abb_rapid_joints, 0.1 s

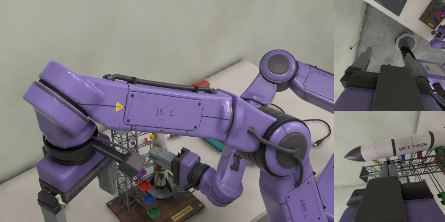R joints 103 2 59 106 -31 121 -8, 550 54 216, 100 0 0, 0 0 -100, 7. L joints 160 -7 -65 62 84 -149 8, 368 470 562, 0 0 -100, 0 -100 0, 94. Torso joints 729. Camera 11 765 1132, 44 -62 -65, -82 -57 -1
T_ROB_R: MoveAbsJ [102.6,1.9,59.0,105.7,-31.5,120.8,-8.5], vmax, fine, tool0;
T_ROB_R: g_MoveTo 6.8;
T_ROB_L: MoveAbsJ [159.9,-6.9,-64.8,62.2,84.2,-149.3,7.6], vmax, fine, tool0;
T_ROB_L: g_MoveTo 94.0;
Set_torso [729.5];

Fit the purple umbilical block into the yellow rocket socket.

T_ROB_R: MoveAbsJ [103.0,3.0,58.5,106.9,-31.8,121.0,-8.1], vmax, fine, tool0;
T_ROB_R: g_MoveTo 0.0;
T_ROB_L: MoveAbsJ [159.9,-7.0,-64.7,62.3,84.3,-149.3,7.7], vmax, fine, tool0;
